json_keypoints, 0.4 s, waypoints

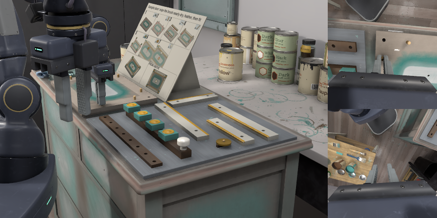R 353 -184 237, 0 0 -100, 50 86 0, 26. L 211 422 38, 0 1 -100, -58 81 0, 6. Base. Camera 587 -814 480, -14 93 -35, 99 14 -1
{"right": {"points": [353.1, -183.9, 357.2, 340.9, -204.2, 237.3, 364.2, -164.2, 237.1]}, "left": {"points": [210.5, 421.8, 158.2, 203.4, 433.2, 38.2, 218.8, 411.7, 38.2]}, "base": [0.0, 0.0, 0.000]}

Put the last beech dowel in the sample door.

{"right": {"points": [353.3, -183.6, 357.4, 341.0, -203.8, 237.5, 364.2, -163.8, 237.3]}, "left": {"points": [210.3, 422.3, 156.7, 198.5, 439.4, 36.7, 222.6, 405.5, 36.7]}, "base": [0.0, -0.1, 0.000]}
